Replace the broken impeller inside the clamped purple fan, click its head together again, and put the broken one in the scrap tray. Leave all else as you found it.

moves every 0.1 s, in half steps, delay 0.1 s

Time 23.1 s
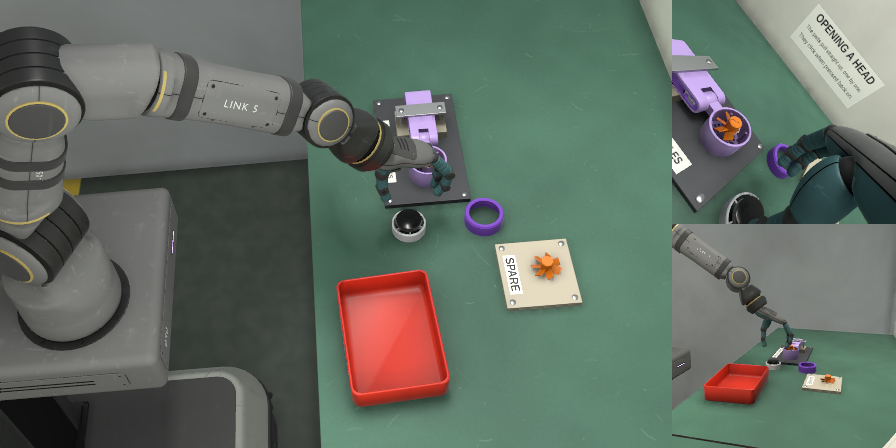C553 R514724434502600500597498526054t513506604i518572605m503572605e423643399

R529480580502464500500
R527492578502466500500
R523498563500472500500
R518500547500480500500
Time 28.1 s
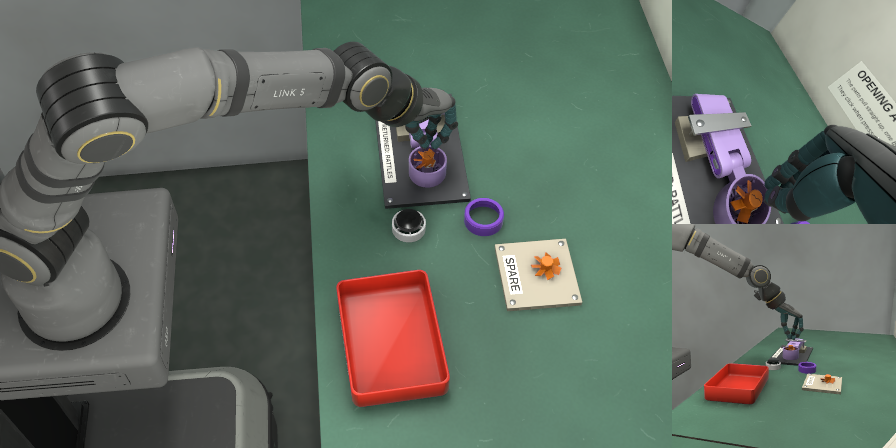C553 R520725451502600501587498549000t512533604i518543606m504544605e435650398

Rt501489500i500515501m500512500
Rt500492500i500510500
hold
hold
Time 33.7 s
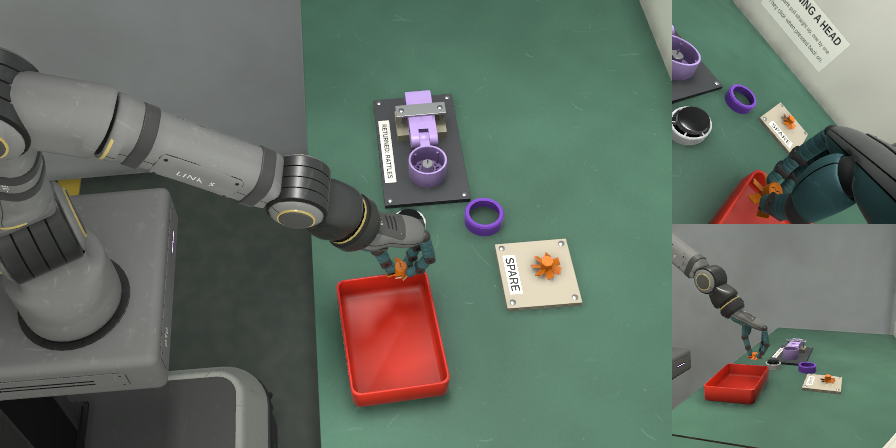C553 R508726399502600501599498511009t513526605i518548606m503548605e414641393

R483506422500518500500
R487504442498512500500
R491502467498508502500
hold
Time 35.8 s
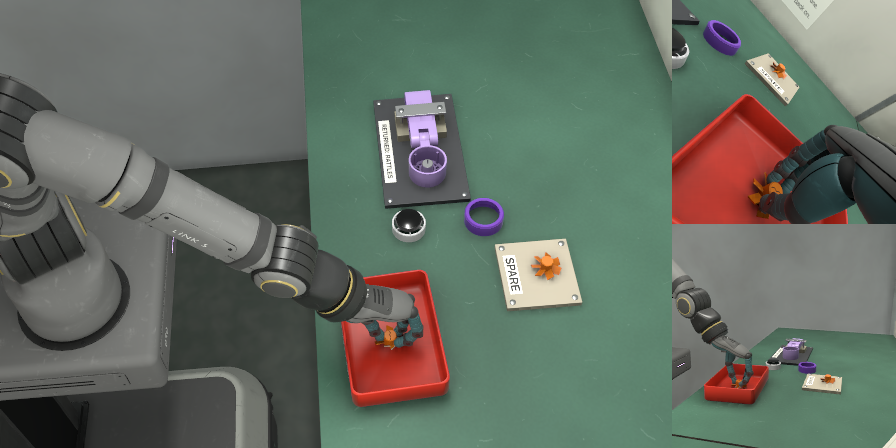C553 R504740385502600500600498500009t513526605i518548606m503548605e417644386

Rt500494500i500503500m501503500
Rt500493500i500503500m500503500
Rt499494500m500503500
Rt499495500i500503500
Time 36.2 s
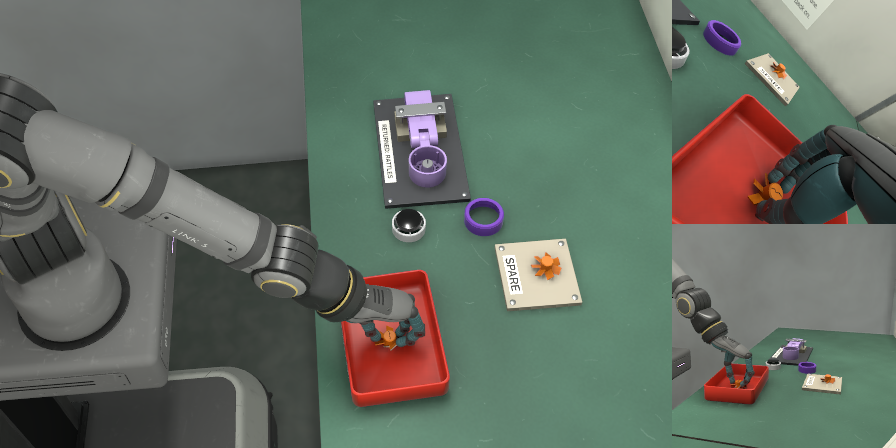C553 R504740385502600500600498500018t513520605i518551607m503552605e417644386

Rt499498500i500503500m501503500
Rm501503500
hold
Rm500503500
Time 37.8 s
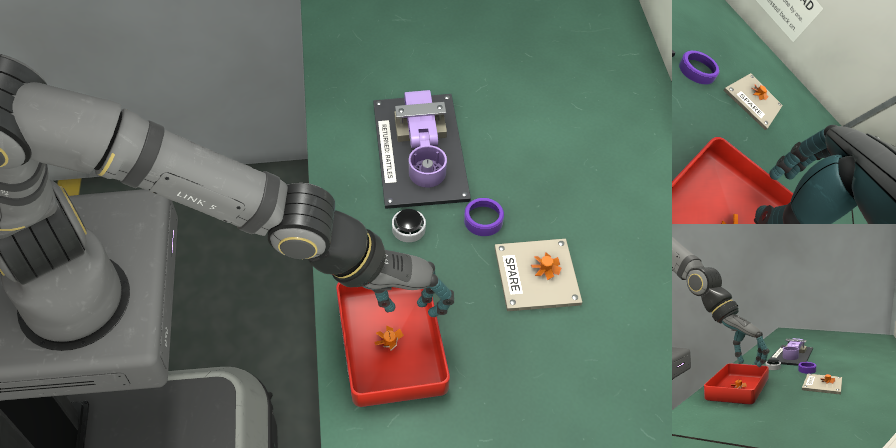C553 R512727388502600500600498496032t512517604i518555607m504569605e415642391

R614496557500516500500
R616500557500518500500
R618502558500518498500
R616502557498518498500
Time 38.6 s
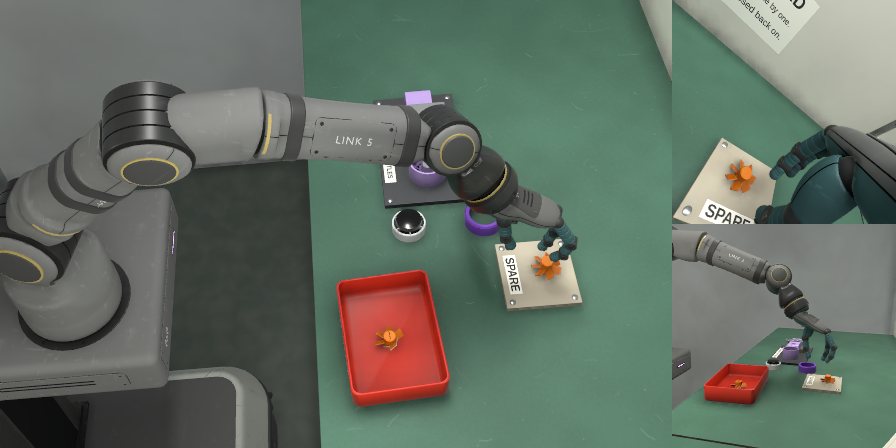C553 R550726407502600500597498476033t512517604i518555607m504571605e446659398

R531500515
R515500507
hold
R500500498500500500500
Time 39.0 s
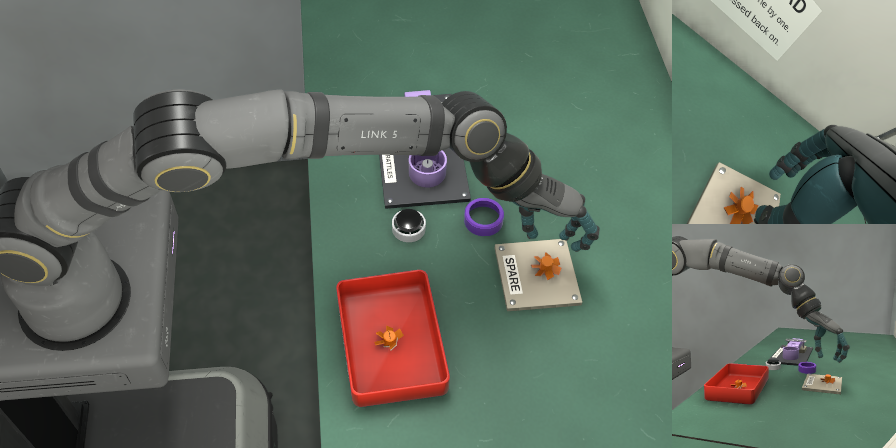C553 R555726410502600500596498474033t512517604i518555607m504571605e452665401

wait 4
R500512500t501504501i499502499m500494500
R500526498m500489500
R500542498500498500500m500488500
R500550498t501503499i500499499m500501500
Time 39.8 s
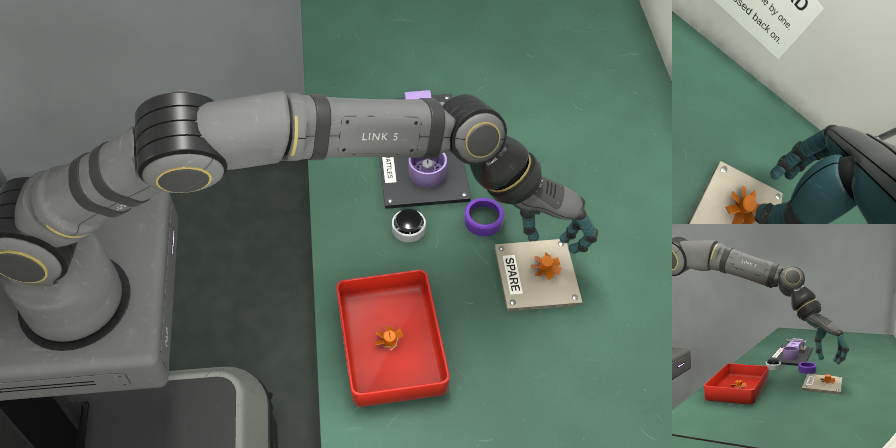C553 R555728410502600500596498474029t512519605i518556606m504566605e453666401

R500548500t500501500i500501500m500496500
R500540500i500501500
R500530498
R500520498
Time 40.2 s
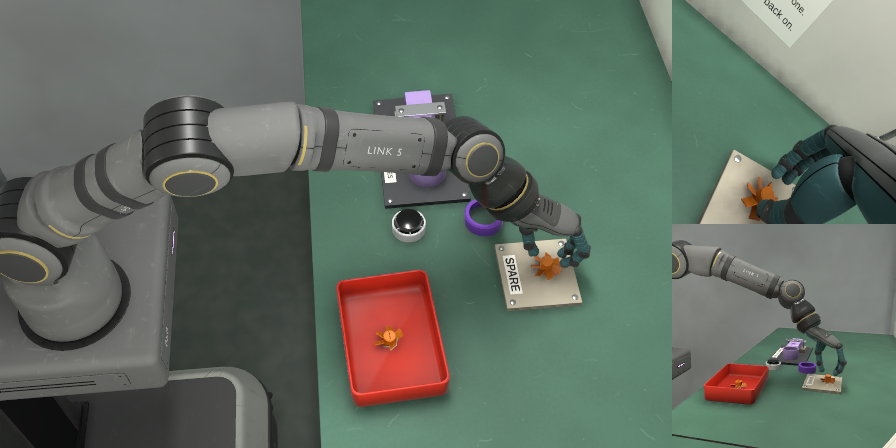C553 R556736410502600499597498475024t513521605i518557606m504560606e454668401

R500512500
hold
hold
hold
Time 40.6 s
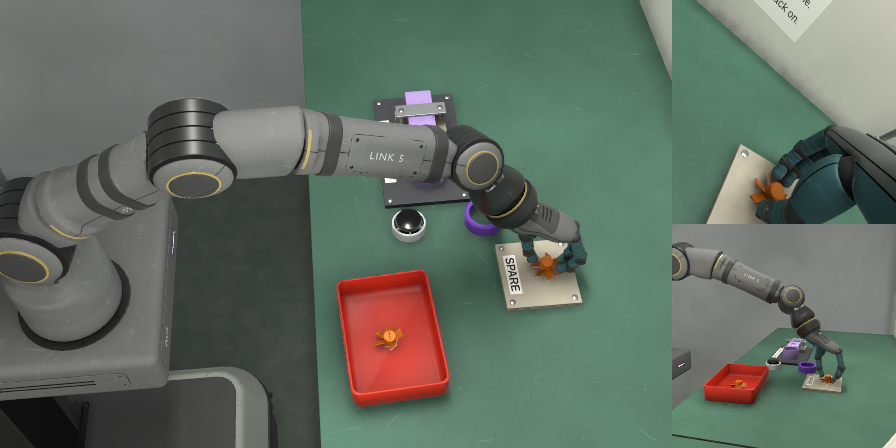C553 R556739410502600500597498475023t513521605i517557606m504558605e455669401

Rt500503500i500497500m500497500
Rt500506500i500494500m500495500
Ri500494500m500495500
Rt500506500i500493500m500495500
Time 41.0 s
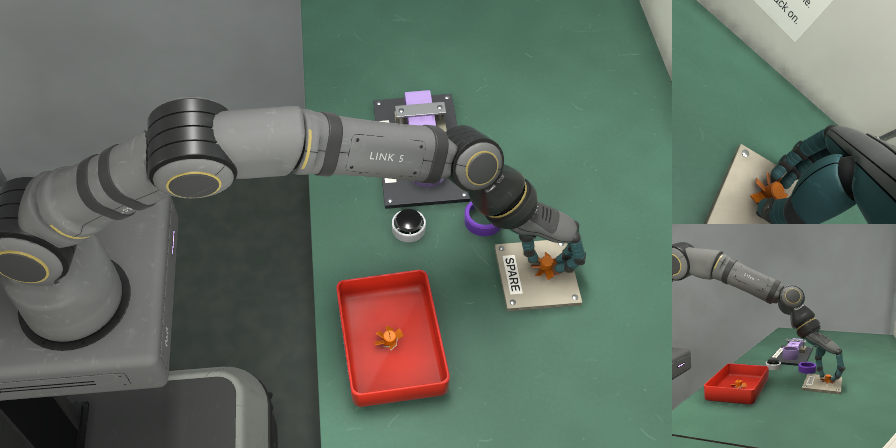C553 R556739410502600499597498475019t513524605i517555606m504555605e455669401

Rt500506500i500493500m500495500
Rt500506500m500494500
R500500498t500505498i500496498m500499499
Rt501511496i500493497m500498498
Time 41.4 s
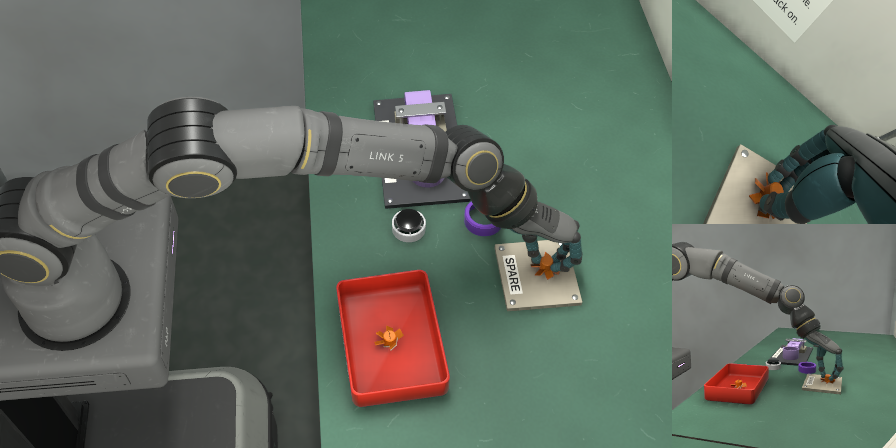C553 R556739410502600499597498475010t513527606i518550607m504551606e455669401

Rt502517493i499490495m500496497
Rt502519493i499488495m500494497
hold
R500490500t502517494
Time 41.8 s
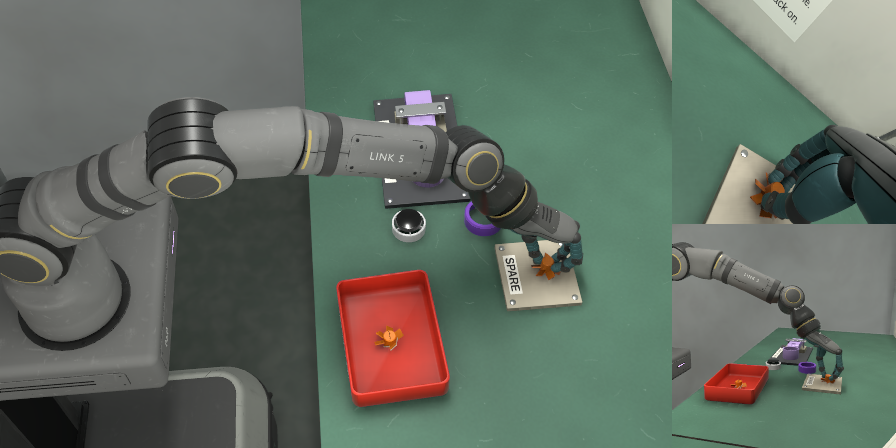C553 R556739410502600499597498475008t512529604i517549605m504551605e455669401

R500478500
R498456502
R493442505t502512496i500491497m500495498
R479438520500496500500
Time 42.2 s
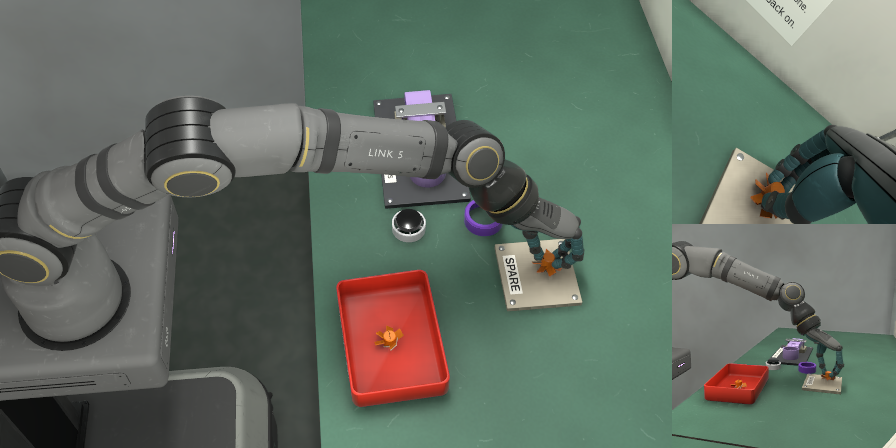C553 R556736410502600499597498475008t512529605i518549605m504551605e454668401

R464446541500494500500
R442462567500490500500
R425480585500490500500
R415492595500488502500
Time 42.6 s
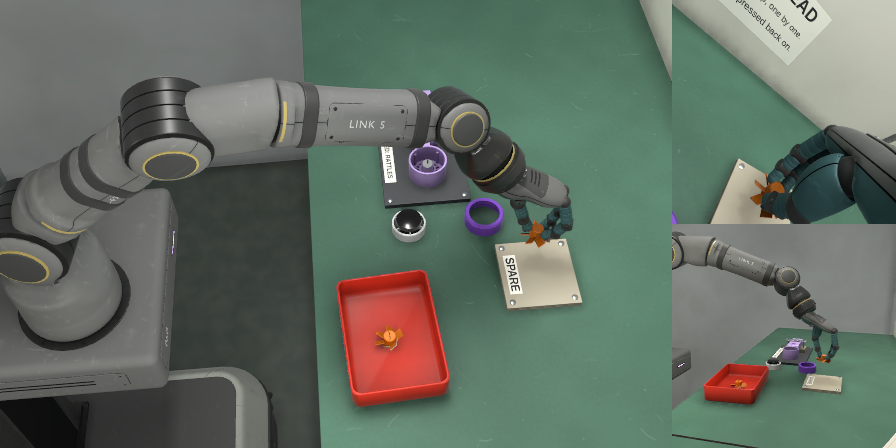C553 R550726416503600500597497478008t512529605i518549606m504551605e448661403

R412498599500488502500t502513496
R412500599500488502500t503515495i499490496
R412500599500488500500i499489496m500494497
R419502594502488500500e459474519
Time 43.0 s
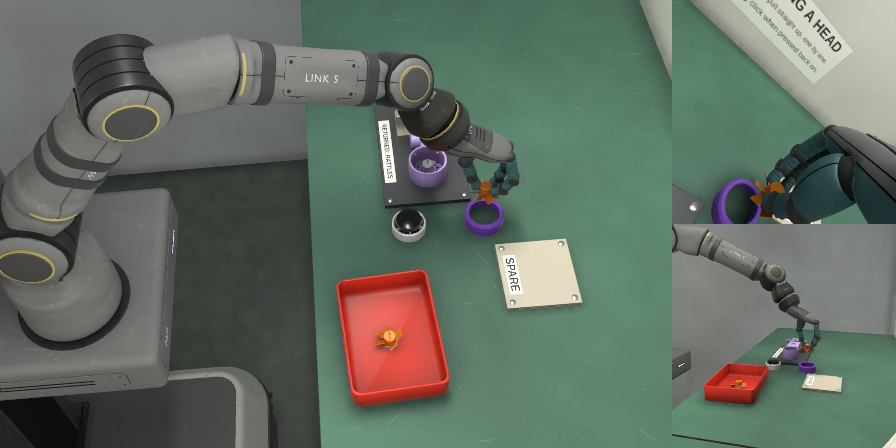C553 R535725433502600499599498485008t512529605i518549606m504551605e439652408

R426506584502488500500
R445512561t502512496i499491497m500495498
R462518541
R481516522500498502500
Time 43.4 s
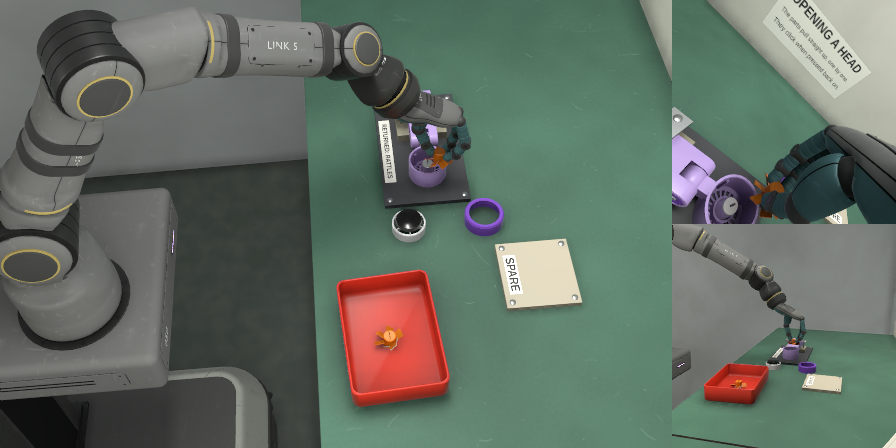C553 R522726448503600500600497491008t513528605i518549606m503551605e432648412

hold
hold
hold
R501506496514500493500
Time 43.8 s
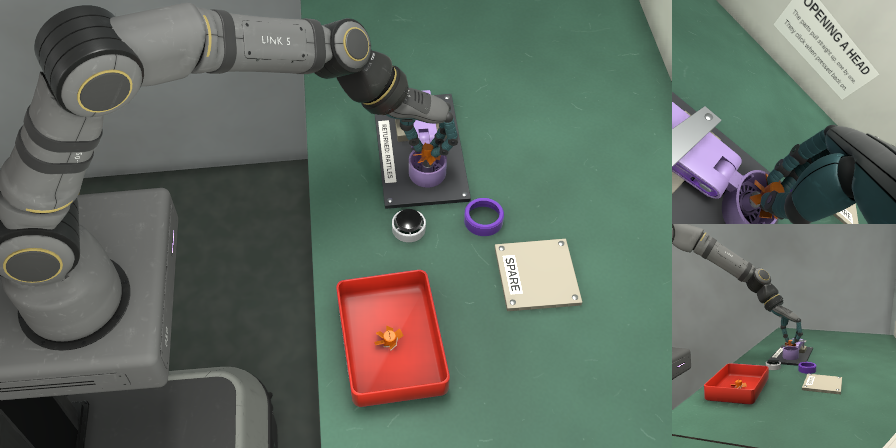C553 R519728451502600500600498492008t513528605i518549606m503550605e432648413

R499512494524500487500
R499514494523500489500
R498514498
R500514500
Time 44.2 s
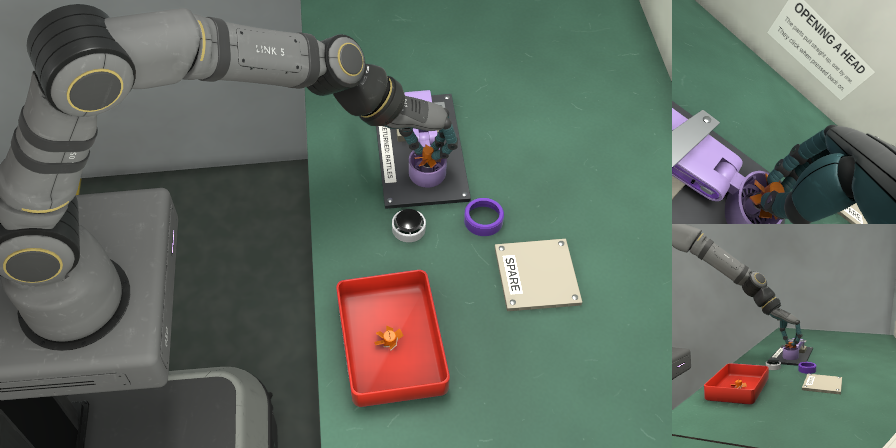C553 R519730451507599510599493492008t513528605i518549606m503550605e430647412

R500512500
R500512498
R500510498
R500512498
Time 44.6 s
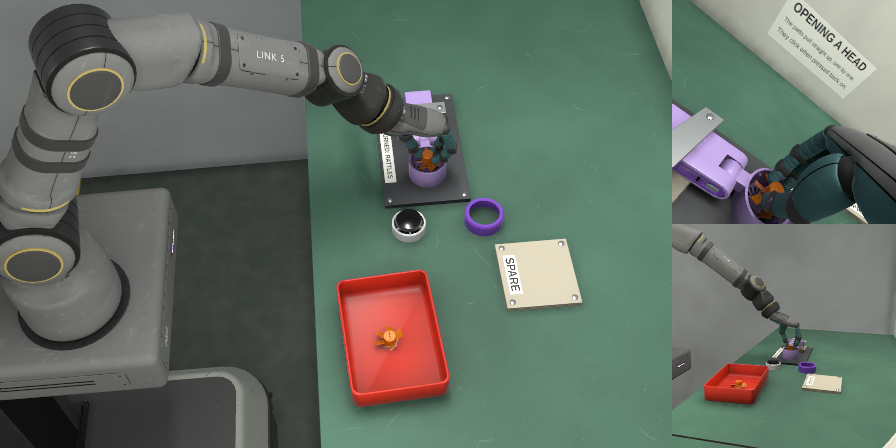C553 R519732451508599512599493492008t513528605i518549606m503550605e431647413

R500516498t501514495i499490496
R500518498t502516494i499489495
R500520498t502518494i499488495m501495498
hold
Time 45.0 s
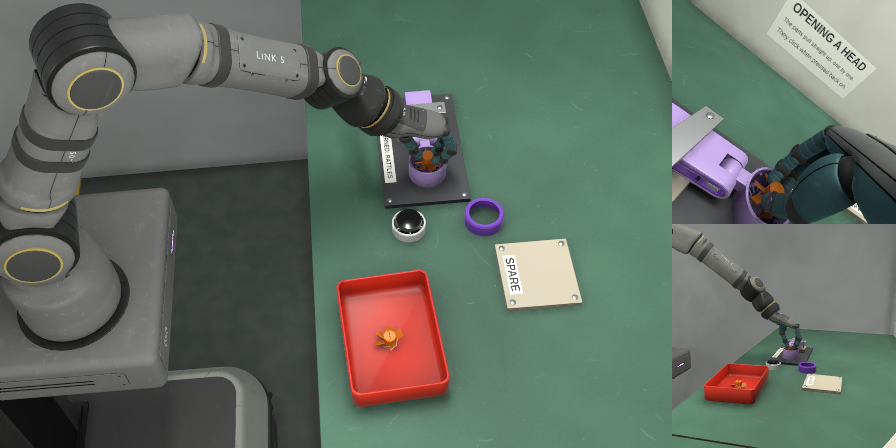C553 R519733451509599512599492492008t513528604i518548605m503550605e431648413

hold
R500520500t501518494
hold
hold
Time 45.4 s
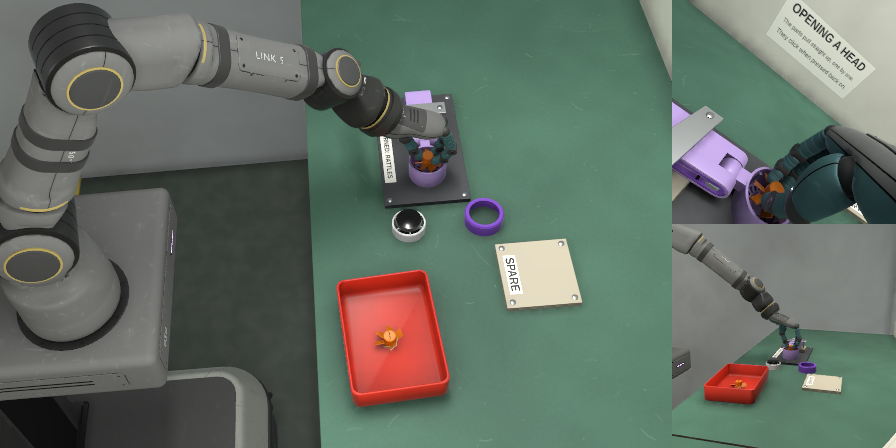C553 R519733451509599512599492492008t513528605i519548605m504550605e431648413

R500512500
R500506500
R500500500
R500496498
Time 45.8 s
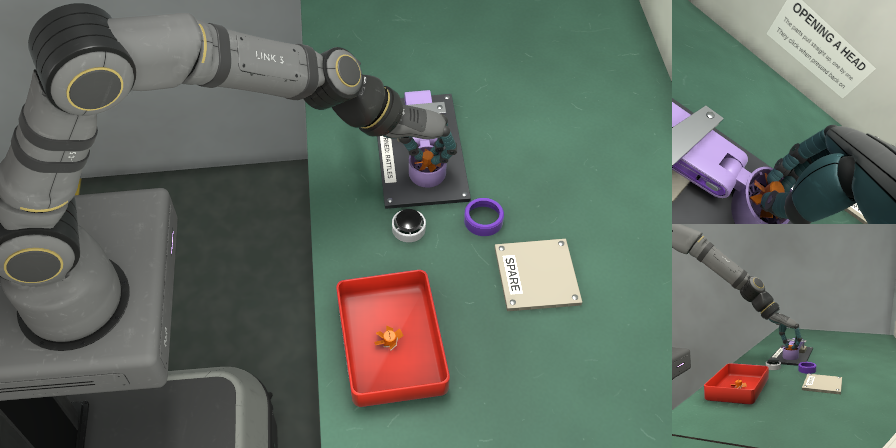C553 R519733451509599512599492491008t513529605i519549605m504550605e431648413

hold
R500496498
Rt501512496i498492497m500496498
Rt501513496m500495498
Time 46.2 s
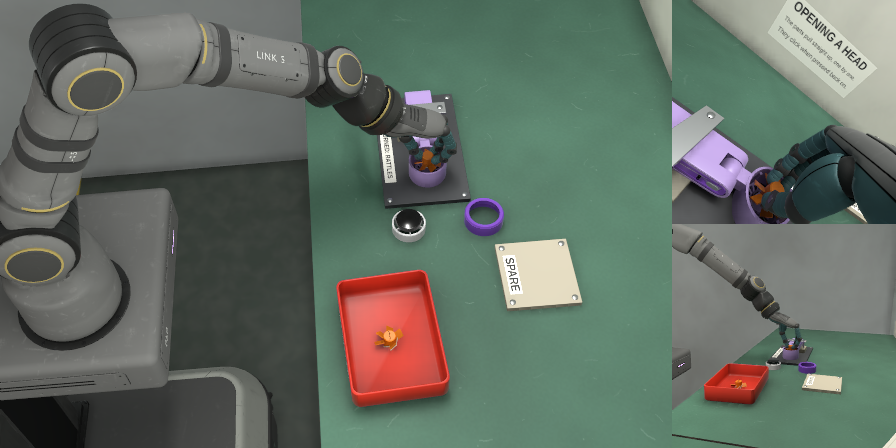C553 R519732451508599511599493492008t513529605i519548605m504551605e430648413

Rt501514495i498490496
Rt501512496i499492497m500496498
Rt501504499i500497499m500499499
R500496498t500499500i501500500m500501500
R500484498t500499500i500501500m500501500
R501470496t500498500i500502500m500502500
R497460487498498500500t500498500i500502500m500503500
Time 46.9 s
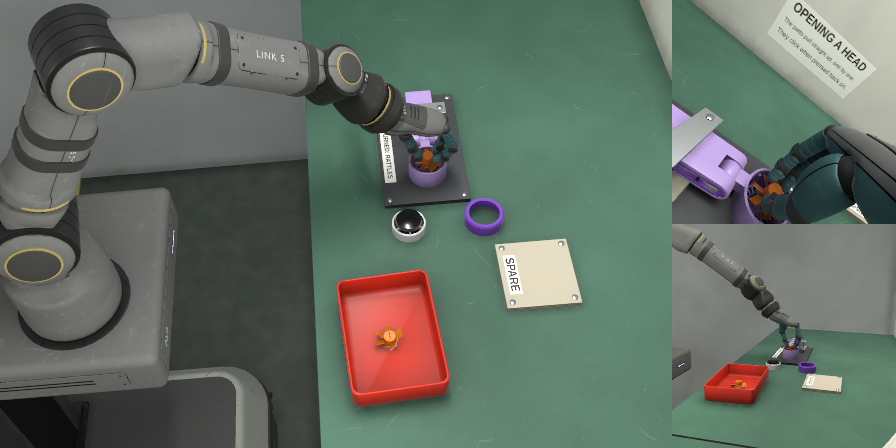C553 R519731451508599511599493492011t512527605i519550606m504552605e430647413

R492460473495494503500t500495500i500507500m500506500
R483474447491490504500t500490500i500511500m500511500
R476488425488486506500t500487499i499514499m500513500
R473498414487484505500m500508500
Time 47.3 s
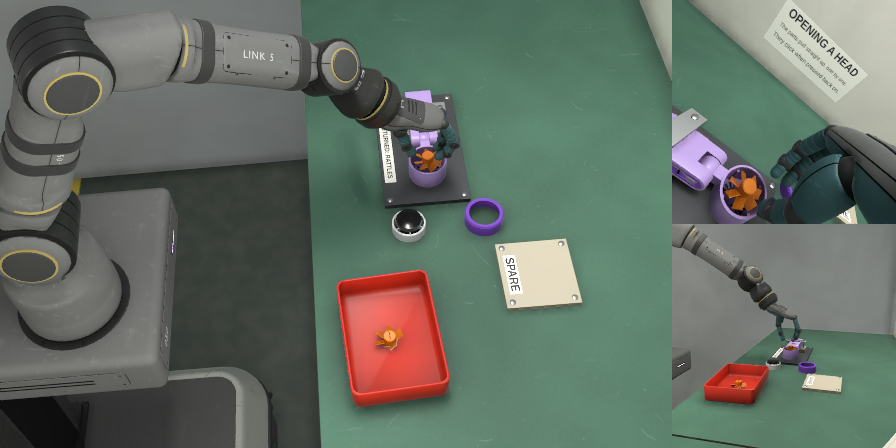C553 R517725445506599508600494496026t512520605i519558606m504560605e426645409

R473502414488486506500i499506500
R477504429491488504500
R483504447493492505500
R491502469
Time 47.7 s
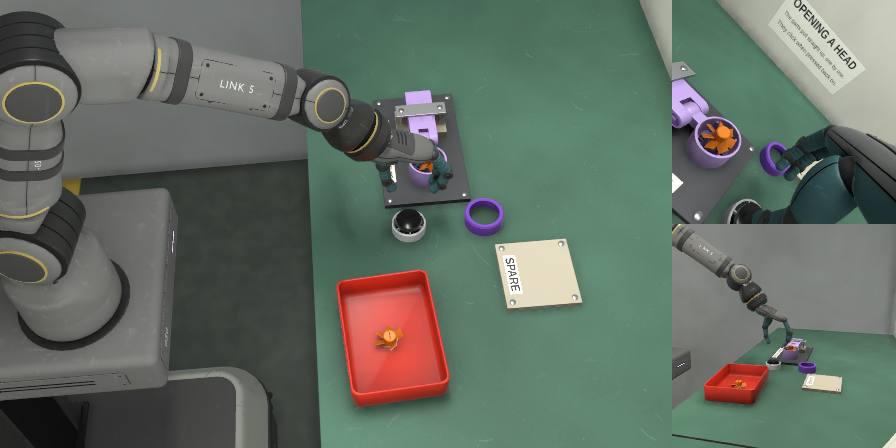C553 R513726431503600502600497504041t512512604i518567606m504566605e420642405

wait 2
R500500498
hold
R500502498
R500514498
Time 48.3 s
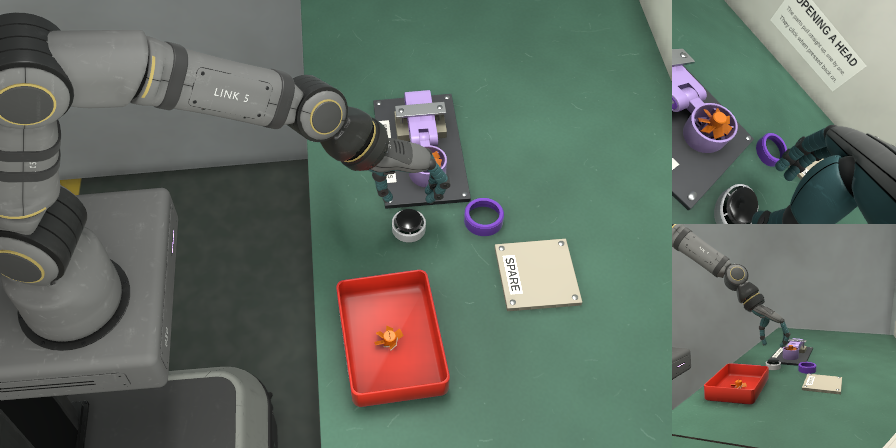C553 R512726429502600501600498506041t512512604i518567606m504566605e419642404

R500528498
R500544500498498500500
R502550500
R500548500
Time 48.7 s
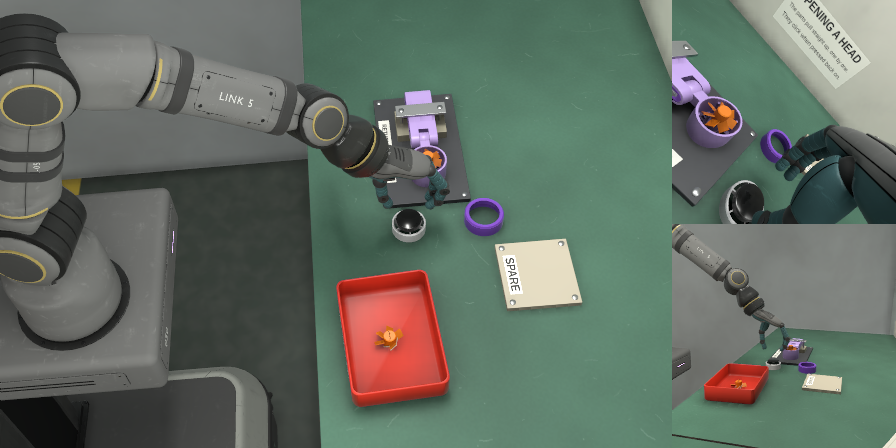C553 R512730429502600500600498506041t512512604i518567606m504566605e421643404

R500540498
R500528498
R500520500
R500512500
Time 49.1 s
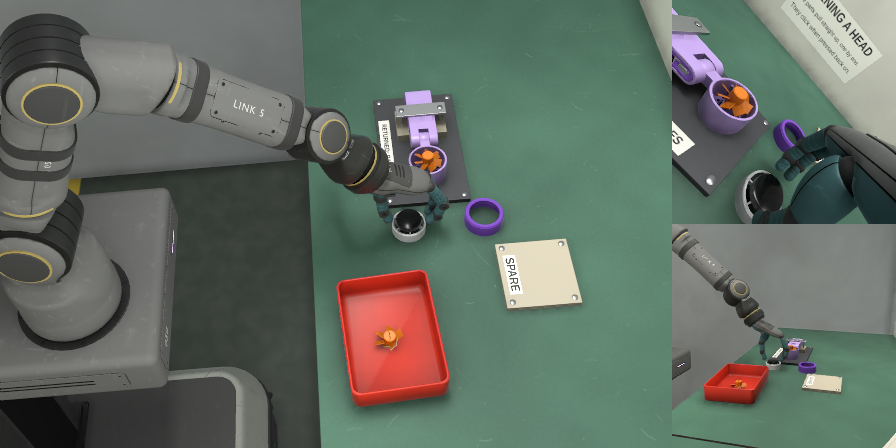C553 R512737428502600500600498506041t512512604i517567606m504566605e425644406

hold
hold
hold
Rt501503501i500497500m500497500
Rt501505501i500495500m500495500
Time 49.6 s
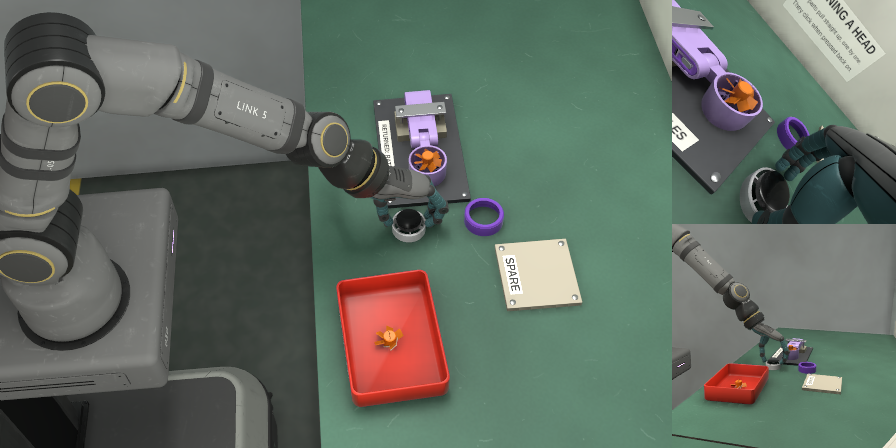C553 R512739429502600500600498506041t512512604i517567606m504566605e426644406

Ri500495500
Rt500505500i500494500m500495500
Rt500499500i500494500m499500500
Ri500494500m500501500
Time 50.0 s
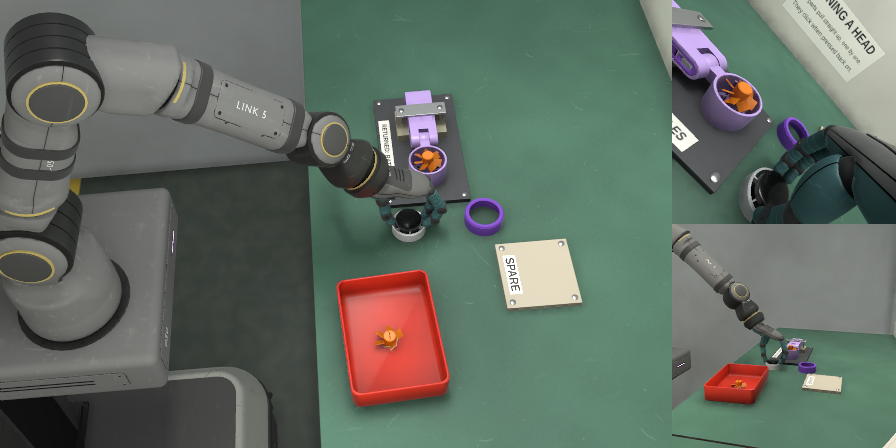C553 R512739429502600500600498506033t513516605i517561606m504562606e425644406

Rt500503499i500498499m500499499
Rt500508499i500496499m500497500
Rt501512498i500495498m500496499
R500490500t501510499
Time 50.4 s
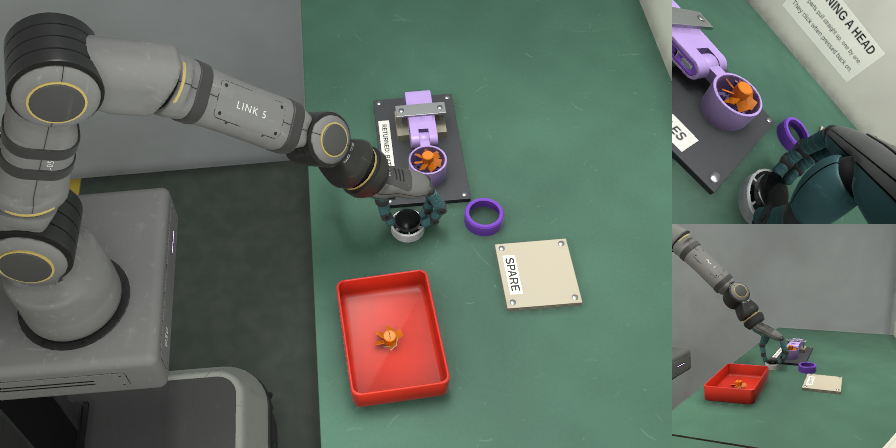C553 R512739429502600500600498506031t512516604i518559605m503561605e425644406

R500480500i500494499m500497499
R502464500
R502452502t500505499m500499500
R506440512
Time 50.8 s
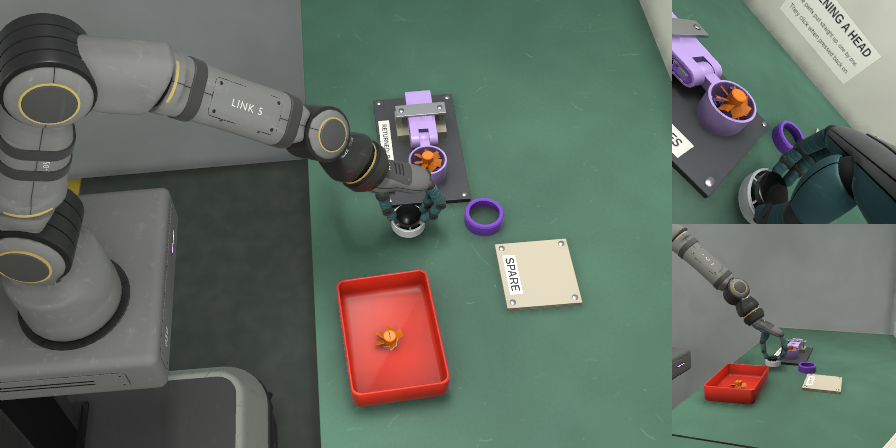C553 R512735429502600500600498506029t513517605i518559606m503559605e424644405

R510438527
R519450553t501504499i500496499
R526470576m500501500
R530488585
